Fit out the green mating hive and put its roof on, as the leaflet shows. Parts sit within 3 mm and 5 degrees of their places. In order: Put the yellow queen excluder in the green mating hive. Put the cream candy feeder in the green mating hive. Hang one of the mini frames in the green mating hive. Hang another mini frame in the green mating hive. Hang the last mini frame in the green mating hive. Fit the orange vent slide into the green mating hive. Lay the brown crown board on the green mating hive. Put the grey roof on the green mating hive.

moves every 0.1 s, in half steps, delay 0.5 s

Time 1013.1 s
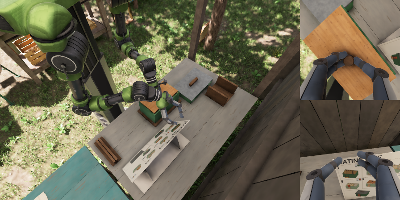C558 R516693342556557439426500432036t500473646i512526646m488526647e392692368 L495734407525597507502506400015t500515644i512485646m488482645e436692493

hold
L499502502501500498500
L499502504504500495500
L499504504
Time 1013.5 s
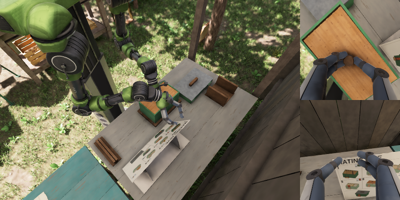C558 R516693342556557439426500432036t500473646i512526646m488526647e392692368 L495737407524597507502507400015t500515644i512485646m488482645e436692493

L499506504
hold
hold
L500502503
L500498503
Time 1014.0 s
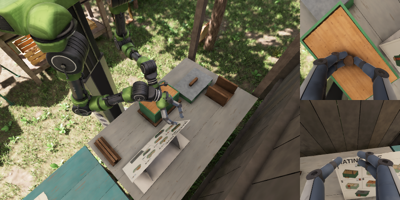C558 R516693342556557439426500432036t500473646i512526646m488526647e392692368 L495737407525597508502507400015t500515644i512485646m488483645e436692493

L500496503
L499496502
L497498500
L497502500
L497504500
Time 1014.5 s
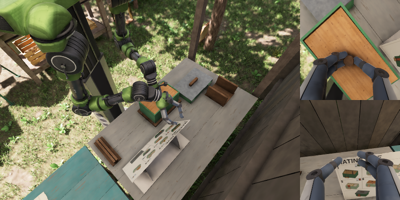C558 R516693342556557439426500432036t500473646i512526646m488526647e392692368 L495737407526596508503508400015t500515644i512485646m488483645e436692493

L499506502
hold
hold
hold
